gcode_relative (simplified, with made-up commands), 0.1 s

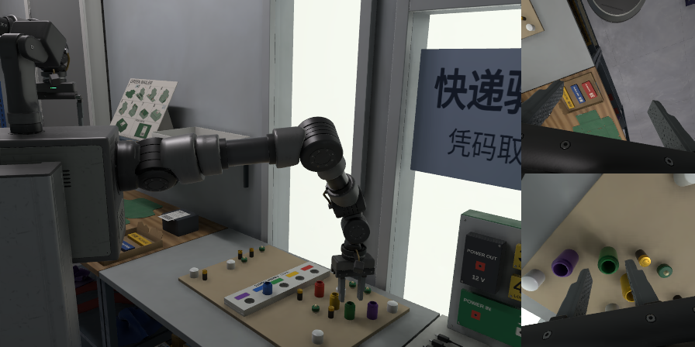R 108 -777 81, 0 0 -100, 0 100 0, 44. L 456 28 540, 0 0 -100, 0 100 0, 110. Base. Camera -973 -303 737, 95 -19 -25, -19 -98 0

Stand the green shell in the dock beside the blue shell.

T1 G91 G1 X0.3 Y0.1 Z-8.3
